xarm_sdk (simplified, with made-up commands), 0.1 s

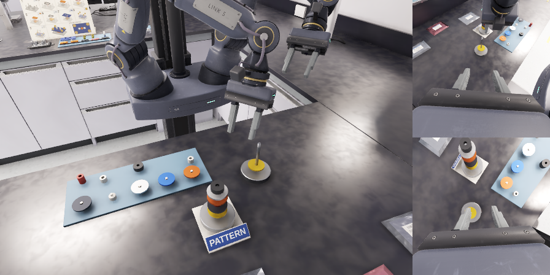R 522 7 142, 22 -30 -93, -80 -60 0, 48. L 416 236 219, 43 -61 -67, -82 -57 0, 53. Base. Camera 961 -252 528, -73 27 -63, 37 93 -3
right.set_servo_cartesian([521.9, 6.6, 142.0, 180.0, -21.6, -53.2])
right.set_gripper_position(367)
left.set_servo_cartesian([415.6, 236.1, 218.7, -179.8, -48.1, -55.5])
left.set_gripper_position(409)
base.move(0.0, 0.0, 0.0)

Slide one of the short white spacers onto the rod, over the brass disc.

right.set_servo_cartesian([493.5, -33.8, 124.8, 179.9, -21.7, -53.1])
right.set_gripper_position(325)
left.set_servo_cartesian([415.5, 235.7, 218.9, -179.7, -48.0, -55.4])
base.move(-0.1, -0.1, 0.0)
